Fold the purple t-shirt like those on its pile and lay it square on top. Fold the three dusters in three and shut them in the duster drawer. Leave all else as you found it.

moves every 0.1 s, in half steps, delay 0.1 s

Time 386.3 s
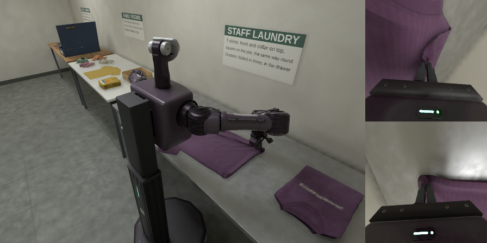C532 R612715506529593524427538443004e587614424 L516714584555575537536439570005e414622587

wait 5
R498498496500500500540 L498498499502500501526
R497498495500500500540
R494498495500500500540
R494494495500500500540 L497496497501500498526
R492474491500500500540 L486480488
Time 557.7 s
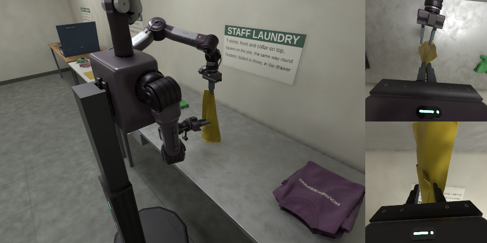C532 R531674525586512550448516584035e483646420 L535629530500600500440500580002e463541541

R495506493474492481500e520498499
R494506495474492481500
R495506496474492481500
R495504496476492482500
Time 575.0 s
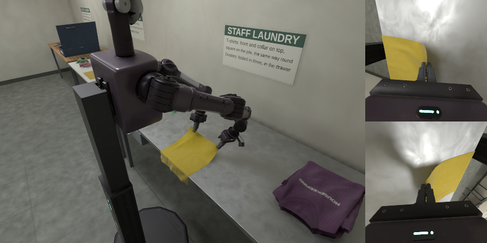C532 R544705496450585515425466443002e543601433 L510705540473594479575534557002e469593539

hold
hold
hold
hold
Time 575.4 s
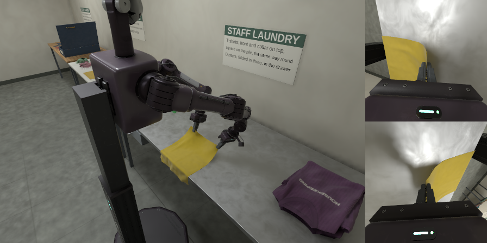C532 R544704496450585515425466443002e544601433 L510705540473594479575534557002e469593539

hold
hold
R502498501504500495500 L497498503504500495500
R507496504506500490500 L502496507508500491500
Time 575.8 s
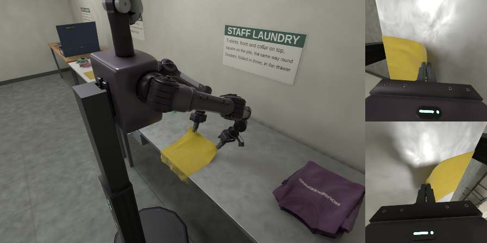C532 R544704496450585515425466443002e544601433 L510705540473594479575534557002e469593539

R509494505508500488500 L506494508509500489500
R509494508509500489500 L506492508509500489500
R510496506509500489500 L506494508508500488500
R512494508509500489500 L508494509508500488500
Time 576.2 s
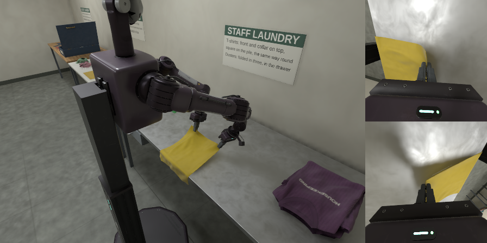C532 R547704497457588520423475442002e546600428 L512704542480597485577525558002e466590544

R511494509509500489500 L508494509509500489500
R510494506509500489500 L506494508509500489500
R503496503 L505496504
hold
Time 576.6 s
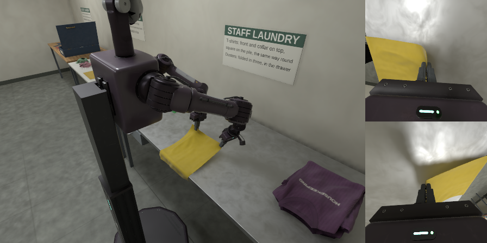C532 R549703499464590525421485440002e547600423 L514703544488599491579515559002e463588549

hold
R498498499
L496498499
hold
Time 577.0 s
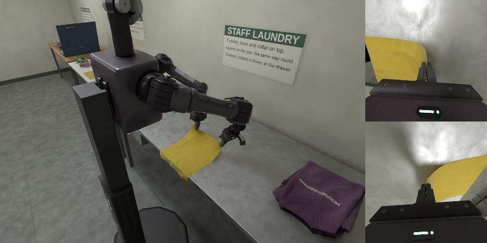C532 R550703499464590526421486440002e547600423 L515703544489599492579514560002e462588549

hold
hold
hold
hold
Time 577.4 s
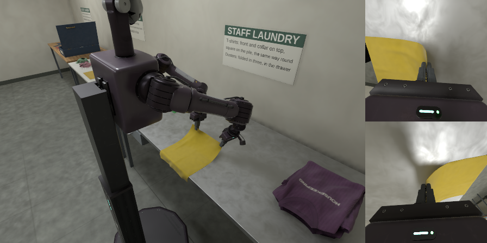C532 R550703499464590526421486440002e547600423 L515703544489599492579514560002e462588549

hold
hold
hold
R502498501504500495500 L499498502504500495500
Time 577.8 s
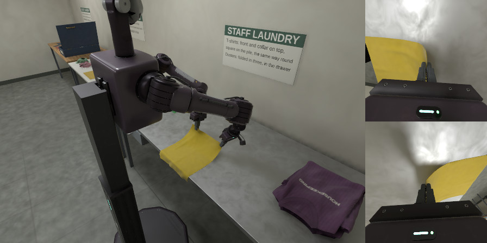C532 R550703499464590526421486440002e547600423 L515703544488599492579514560002e462588549

R505496504508500491500 L502496504508500491500
R505496504509500489500 L505496504508500488500
R505496504506500490500 L505496504506500490500
R503496505506500490500 L506496505508500491500
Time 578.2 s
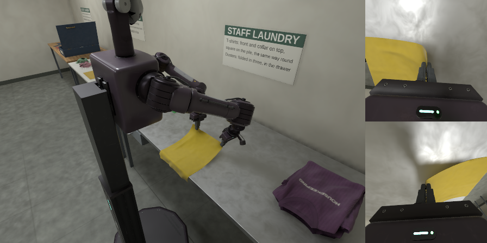C532 R551703500469590530421493440002e548599420 L515703545494600496580508560002e460587551

R503496505508500491500 L505496507508500491500
R502498501 L500496503505500494500
R500498500
R498498499501500498500
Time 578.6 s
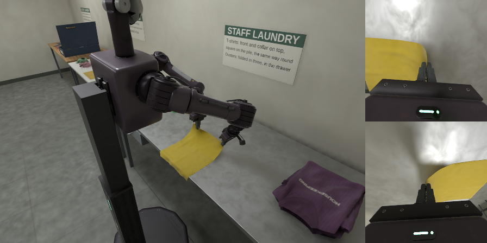C532 R552702501474591533420500440002e548599417 L517702546500600500580500560002e458586553

hold
hold
hold
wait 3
R487496491504500495500 L487498491502500494500
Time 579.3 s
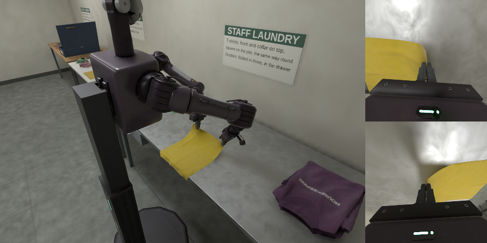C532 R552702501475591534420500440002e548599417 L517702546500600500580500560002e458586553

R474496481508500491500 L477498483506500490500
R468496475508500488500 L471496478508500488500
R469494478509500489500 L473494477508500488500
R470494480509502489500e502496464 L473494479509500489500
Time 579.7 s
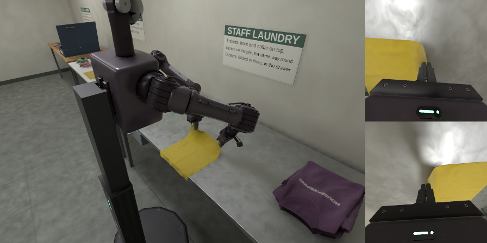C532 R548702498480591537421507440002e549599409 L513702543506600504580493560002e453585557

R473496479509502489500 L476496482509500489500
R473496479509500489500 L476498482508500488500
R471498478509498489500 L474498481508500488500
R472500481510500488500 L473502479509498489500
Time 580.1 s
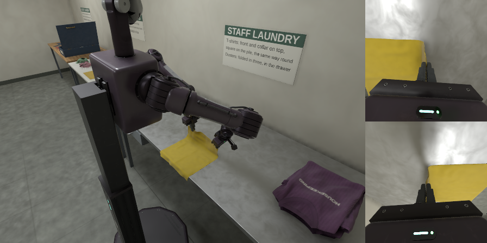C532 R542701494487589543421518441002e549599399 L508701539514598510579482559002e448584561

R472506481509500487500 L474508481510500488500
R474510481509500487500 L477510483512500486500e475526508
R479510482512500486500 L477510483510500485500e478526505
R476510482512500486500 L477510483510500485500e483518504
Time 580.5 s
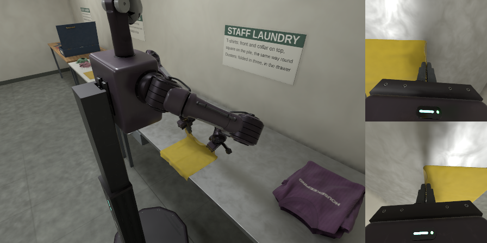C532 R537702490496587549424529442002e547600392 L503703535523596518576471558002e444587563

R476510482512500486500 L477510483510500485500e480524501
R475510483512500486500 L477510483510500488500e476532500
R476512482512500486500 L477510483510500488500e482526500
R477514483510500488500 L479514485509500487500e484526497
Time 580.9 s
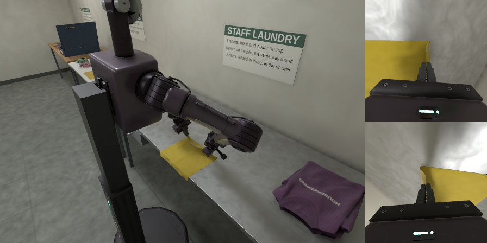C532 R532705486505582556427541445002e545602387 L498705531533591525572459555002e439592563

R479518482508500488500 L481518486509500487500e484526497
R479518485508500488500 L481520486509500489500e485528495
R479520485509500489500 L480520483509500489500e494526492
R479520485509500489500 L482520484508500488500e501524490
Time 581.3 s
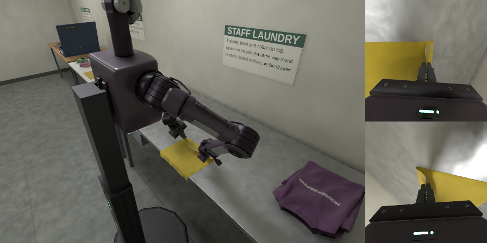C532 R527709482512578561432551448002e542606384 L494709528541586531568449552002e435598563

R479520485509500489500 L482520484508500488500e508520488
R481520486509500489500 L482520487508500491500e512520486
R484520488508500491500 L485520490508500491500e513520485
R484520488507500492500 L485520490507502492500e510522485
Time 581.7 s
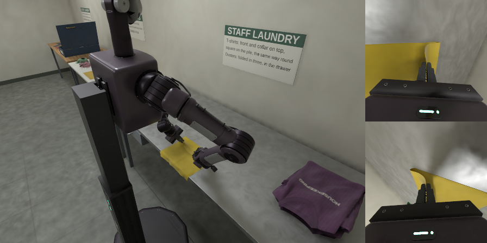C532 R523713479518573566436560452002e539611384 L490714525547580536564441549002e437603560

R485516490505500494500 L485518490505500491500e510522485
R490510494 L490510494502500494500
R496502499501500498500
R498500499
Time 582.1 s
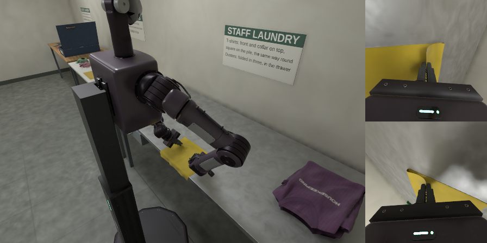C532 R520717477520570569439564454002e537615385 L487718523552577538561436547002e439607557

hold
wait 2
L498500499
R500498500 L501500498
hold
